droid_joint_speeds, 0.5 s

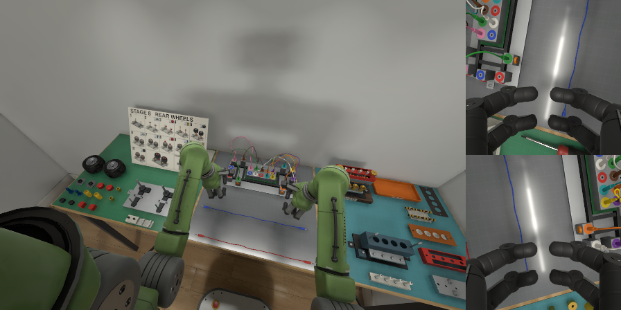R joints -2 -32 75 71 57 -127 60, 476 -130 985, 20 22 -96, 97 -17 16, 12, tips 18 -14 130, 18 14 131, -18 14 130, -18 -14 130. L joints 1 -30 73 72 59 -127 56, 489 145 993, 23 -22 -95, -97 -14 -20, 12, tips 18 14 131, 18 -14 130, -18 -15 130, -18 14 131. Torso joints 791. Base. Camera 109 16 1635, 65 14 -75, 21 -98 0

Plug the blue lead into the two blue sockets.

[-0.11, -0.04, -0.31, 0.04, -0.60, 0.28, -0.38, 0.91, 0.000, 0.000, 0.000, 0.000, 0.000, 0.000, 0.000, 0.000, 0.000, 0.000, 0.000, 0.000, -0.17, -0.03, -0.40, 0.13, -0.58, 0.24, -0.43, 0.90, 0.000, 0.000, 0.000, 0.000, 0.000, 0.000, 0.000, 0.000, 0.000, 0.000, 0.000, 0.000, 0.008, 0.000, 0.000, 0.000]
